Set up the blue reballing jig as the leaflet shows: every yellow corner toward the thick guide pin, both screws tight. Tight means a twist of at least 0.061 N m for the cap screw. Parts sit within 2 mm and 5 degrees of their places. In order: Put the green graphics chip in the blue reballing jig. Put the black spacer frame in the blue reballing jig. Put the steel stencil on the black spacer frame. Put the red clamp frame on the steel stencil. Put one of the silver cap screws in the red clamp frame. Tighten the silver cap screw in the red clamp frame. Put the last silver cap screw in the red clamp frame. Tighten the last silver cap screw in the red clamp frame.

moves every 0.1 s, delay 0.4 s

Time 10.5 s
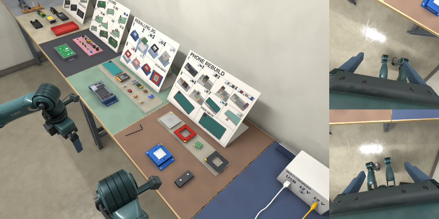C547 R482659295500600500578500437110e515637236 L419668366499600500578501437110e352646360

hold
B503499498
B511496495
B522493489
B534489484
B544485478
B552482475
B558480471
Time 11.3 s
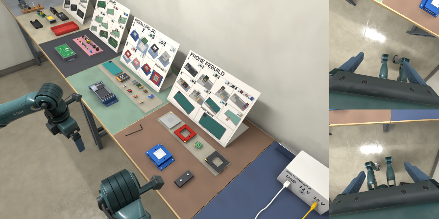C547 R485659295500600500577500436110e516637236 L422668367499600500577500437110e354646362

B562479469
B564478468
B564478469
B562479470
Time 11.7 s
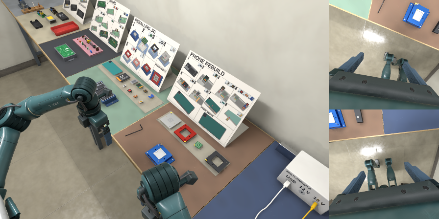C547 R505659300500600500573500431110e531637238 L448668376499600500573501432110e377646373

B557480471
B551482474
B544485478
B534489483
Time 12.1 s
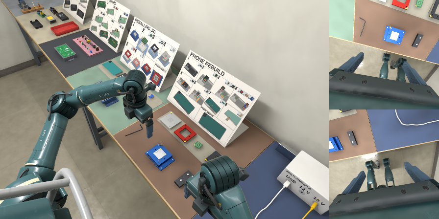C547 R531659304500600500567500426110e554637240 L480668384499600500567501426110e413646389

B523492488
B512496494
hold
hold
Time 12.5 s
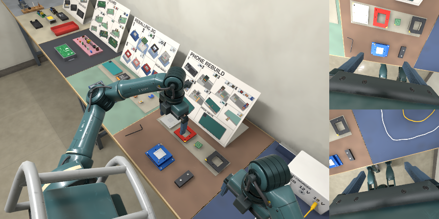C547 R558659305500600500560500420110e574637240 L513668390499600500561501421110e445645399

hold
hold
hold
hold
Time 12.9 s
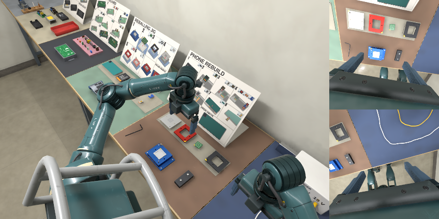C547 R563659305500600500559500419110e580637240 L520668390499600500560501420110e454645401

L500501500500499500460
L503505501500494500460e497498500
L505510503500487500460e496494499
L508515505500477500460e495488497
L510519506500468500460e496486496
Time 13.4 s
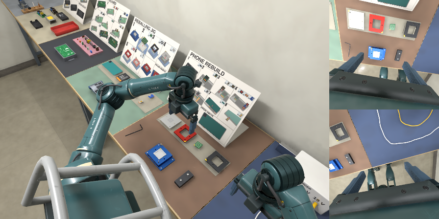C547 R563659305500600500559500419110e579637240 L519668390499600500560501420110e454646401

L511520506500462500467e499491497
L510520506499459499500e501500500
L509520505499457499500e503503501
L509519505500457500500
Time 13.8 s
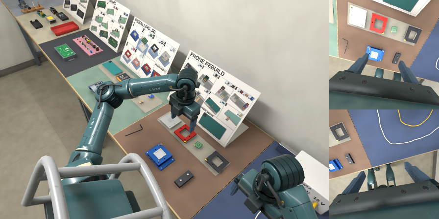C547 R563659305500600500559500419110e579637240 L521672391499600500573501432080e453643401

L509517505500457500500
L509516505500457500500
L508516505500457499500
L508516505500457499500
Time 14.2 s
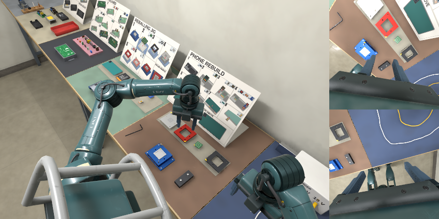C547 R563659305500600500559500419110e579637240 L525680394499600499599500484047e453641400

L508516505500457500500e505499498
L508516505500457500500
L508516504500456500500
L508516505500456500500
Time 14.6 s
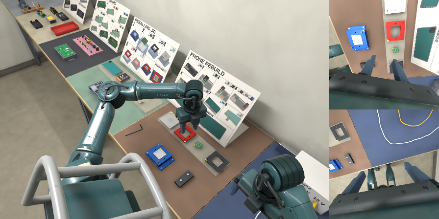C547 R563659305500600500559500419110e579637240 L529688396500600499590501544047e455643400

L509517505500457500500
L509518505500457500500
L509519505500458499500
L509518506500459499500
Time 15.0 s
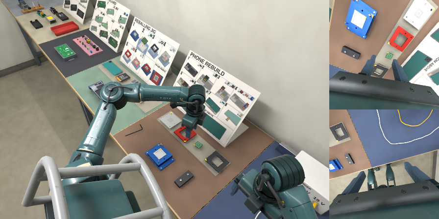C547 R563659305500600500559500419110e579637240 L532694398500600500546500589047e458643400

L509518505499462500500
L509517505499466500500
L508516504500473500500
L507514504500479500500
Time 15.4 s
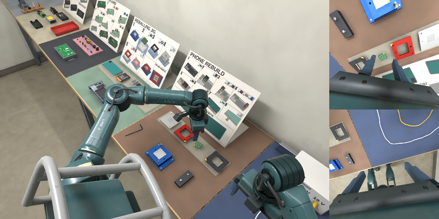C547 R563659305500600500559500419110e579637240 L535701400500600500493500600047e461646399

L505510503500486500500
L503507502500492500500
L502503501500496500500
L501501501
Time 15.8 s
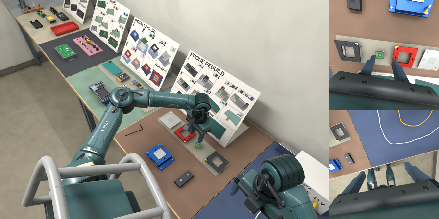C547 R563659305500600500559500419110e579637240 L539709402500600500441500581047e465648399

hold
hold
hold
hold
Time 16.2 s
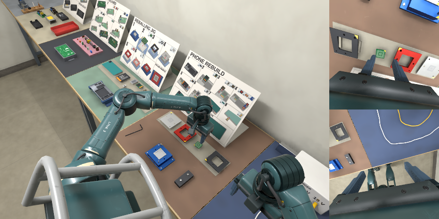C547 R563659305500600500559500419110e579637240 L541712403500600500430500571047e467650398

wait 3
L503506496500498500492
L505512493500497500500
L505517492500497500500
L503518495
L502515498
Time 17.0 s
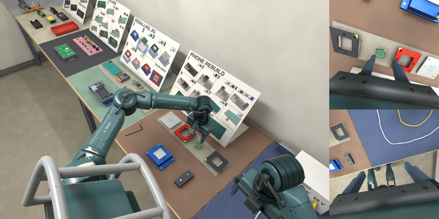C547 R563659305500600500559500419110e579637240 L541712403500600500430500571047e467650398

L501511500500499500500
L500506500
L500503500
hold
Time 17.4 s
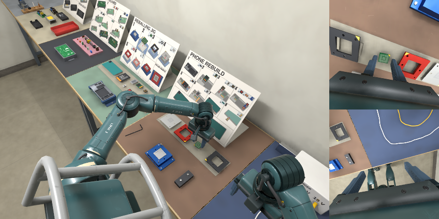C547 R563659305500600500559500419110e579637240 L543718401500600500427500568039e469652398

hold
L500500500500500500485
hold
hold
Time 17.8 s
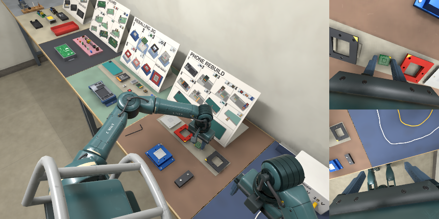C547 R563659305500600500559500419110e579637240 L543722401500600500426500568039e470654398

hold
hold
L500500500500500500491
hold
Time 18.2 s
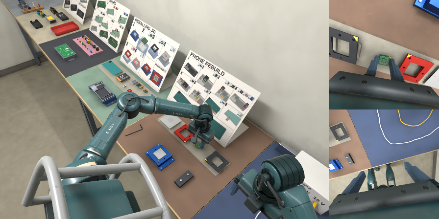C547 R563659305500600500559500419110e579637240 L543722401500600500426500568030e470654398

hold
L499491500500502500500
L497482499501505500500
L487474496501516499500
L475474492500528500500
L465482489500537500500
L459493487500542501500
L458500486500545501500
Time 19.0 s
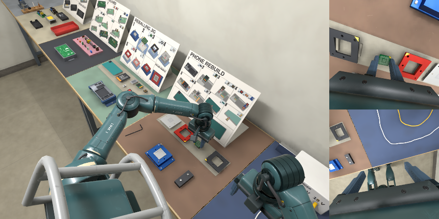C547 R563659305500600500559500419110e579637240 L543718401500600500429500570030e469652398

L460500487500545501500e464501506
L460500487500545501500
L460501487500544501500
L461501487500541500500
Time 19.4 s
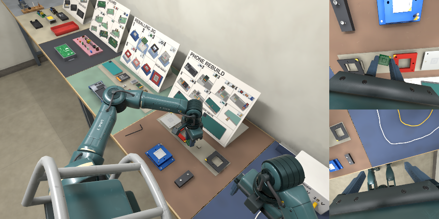C547 R563659305500600500559500419110e579637240 L530711396500600501470500595030e455649402

L463502488500537500500
L468506489500529501500
L476510492500521501500
L486511496500513501500
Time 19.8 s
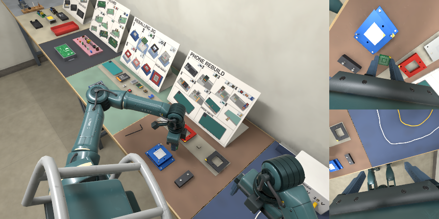C547 R563659305500600500559500419110e579637240 L513711390500600500534500594030e439651404

L494510498500508500500
L498507499
L499504500500501500500
hold
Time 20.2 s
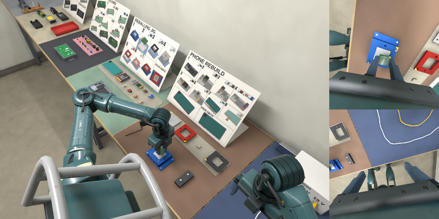C547 R563659305500600500559500419110e579637240 L501712386500600500569500573030e427655404

hold
hold
hold
hold
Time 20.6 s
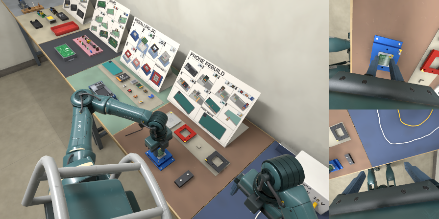C547 R563659305500600500559500419110e579637240 L498716385500600500576500565030e425656404

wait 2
L501499499499501500500
L502499499
L502501500
L501503500
hold
L500502500
